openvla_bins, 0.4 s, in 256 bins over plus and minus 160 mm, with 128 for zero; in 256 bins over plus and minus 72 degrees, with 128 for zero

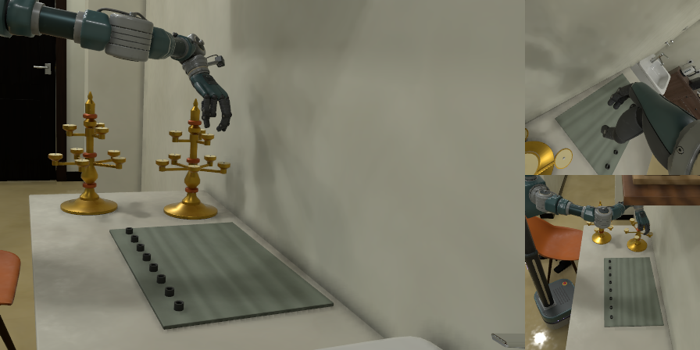R -132 -138 1545, -7 97 21, 72 20 -66, 42, tips 15 18 124, 24 75 126, 7 75 125, -9 40 66, -21 39 60. Base. Camera 495, 7 -98 -20

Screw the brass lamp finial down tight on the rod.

128 127 128 128 128 128 114 128 128 128 128 128 128 128 128 128 128 128 128 128 128 128 128 128 128
